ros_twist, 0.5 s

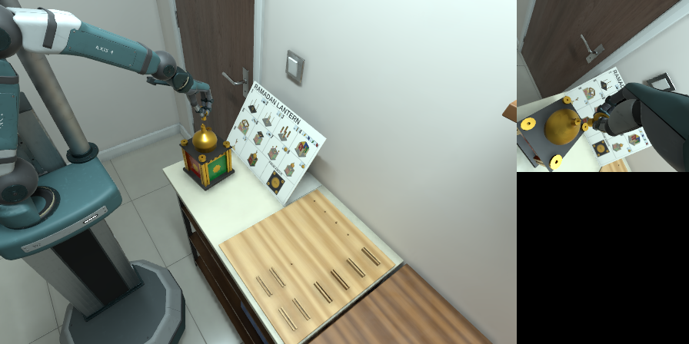R 31 548 304, 17 3 -99, -27 96 -2, 0, tips 15 40 125, 23 54 125, 7 54 126. Base. Camera 801 134 943, -51 45 -73, 63 77 3

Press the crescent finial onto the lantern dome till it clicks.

twist: {linear: {x: -0.002, y: 0.000, z: 0.000}, angular: {x: 0.00, y: 0.00, z: 0.00}}
gripper: {position: 0.000}
thumb: {thumb_x: 0.000, thumb_y: 0.000, thumb_z: 0.000}
index: {index_x: 0.000, index_y: 0.000, index_z: 0.000}
middle: {middle_x: 0.000, middle_y: 0.000, middle_z: 0.000}
cmd_vel: {linear: {x: -0.141, y: 0.007}, angular: {z: -0.216}}
